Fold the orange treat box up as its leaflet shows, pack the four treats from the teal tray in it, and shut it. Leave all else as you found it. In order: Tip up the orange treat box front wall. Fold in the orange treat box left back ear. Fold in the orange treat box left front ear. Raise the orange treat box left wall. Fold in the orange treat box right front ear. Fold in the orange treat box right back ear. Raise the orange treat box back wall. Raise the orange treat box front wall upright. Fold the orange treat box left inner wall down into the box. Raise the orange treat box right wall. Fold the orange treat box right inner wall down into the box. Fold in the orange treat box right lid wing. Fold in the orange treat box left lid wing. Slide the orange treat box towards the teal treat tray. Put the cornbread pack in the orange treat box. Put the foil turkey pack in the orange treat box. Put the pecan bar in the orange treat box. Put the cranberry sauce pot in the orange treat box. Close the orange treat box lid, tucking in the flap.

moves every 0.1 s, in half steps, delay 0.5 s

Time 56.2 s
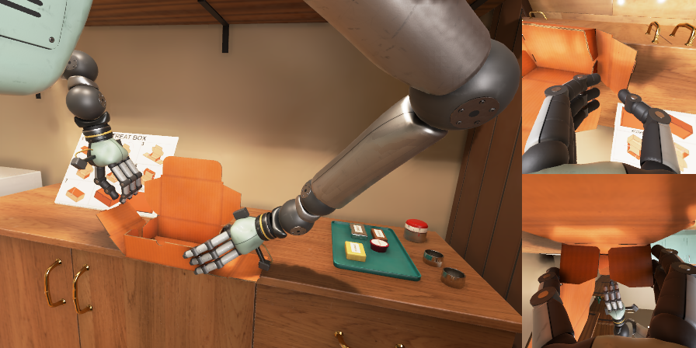C512 R470574399417548529472509404126t500418641i523568646m500566647r477574646e552483327 L402550419526595516405522524027t500523645i523479646m500478646r477479647e316450394

L514550498483510473500
Rt500506503 L516526495490506485500
Rm500493502
hold
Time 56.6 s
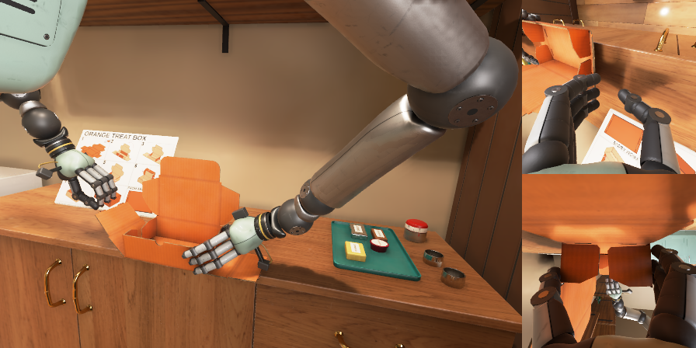C512 R470574398417548529472509404126t500418641i523568646m500565646r477574646e552483327 L389562422561580499422560520027t500523645i523479647m500478646r477479647e300460379

L499498497
hold
hold
hold
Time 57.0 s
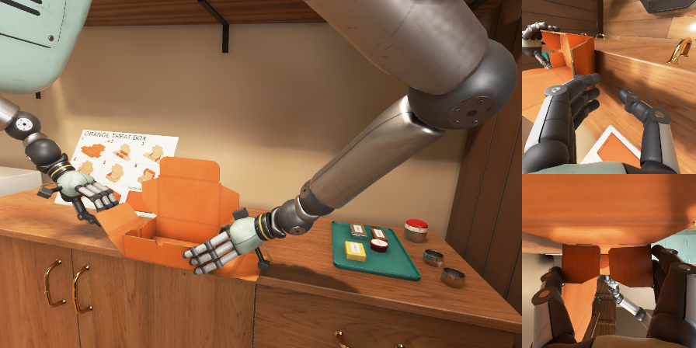C512 R470574399417548529472509404126t500420642i523568646m500566646r477574646e552483327 L391569422570570489432571518027t500523645i523479647m500478646r477479647e305466382

hold
Rt500504502
hold
L504498497
L516500495496502498500e517500516
Rt500504502 L532500490493504496500
L554498488492506494500
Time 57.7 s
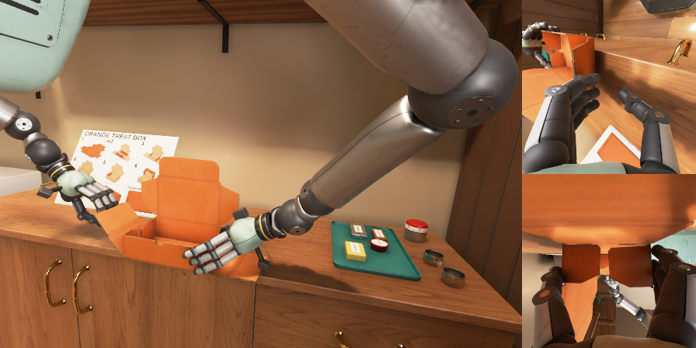C512 R470574399417548529472509404126t500420642i523568646m500566646r477574646e552483327 L391569422570571489431571518027t500523645i523479647m500478646r477479647e304466382

L568494482491508491500
Rt500503501 L567480481493506487500
L558468481496502487500
L552478482496500487500
L551496484498500487500
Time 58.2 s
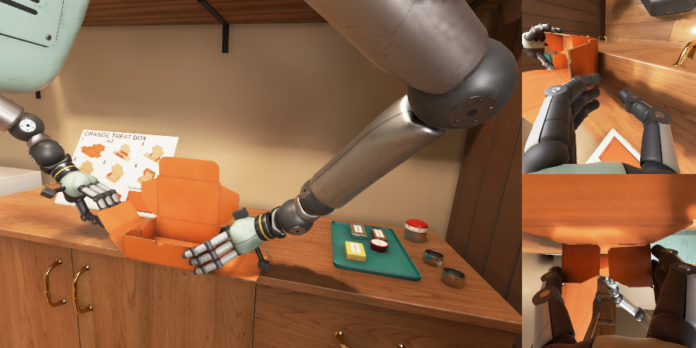C512 R470574399417548529472509404126t500420642i523568646m500566646r477574646e552483327 L396569420571569486433573517027t500523645i523479647m500478646r477479647e309467385

L547512488498500490500
L540520489497500492500
L525528491498500495500
Rm500494501 L515532492500500500500
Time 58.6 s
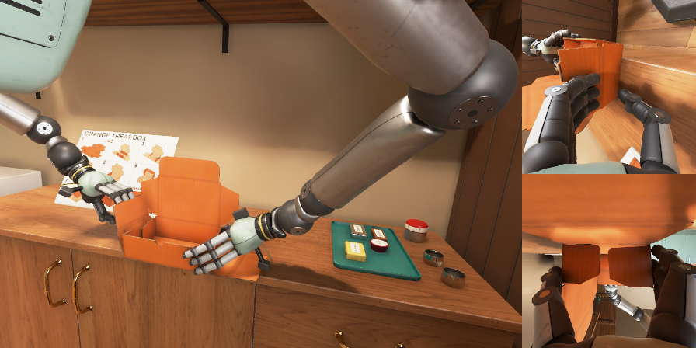C512 R470574399417548529472509404126t500419642i523568646m500566646r477574646e552483327 L410564417577561480441579515027t500523645i523479647m500478646r477479647e313471387

Rt500504502 L510528494502500513500e522500514
L511524492507500526500e525484522
L515514492512500542500m500502500e534466534
L518506491513500557500
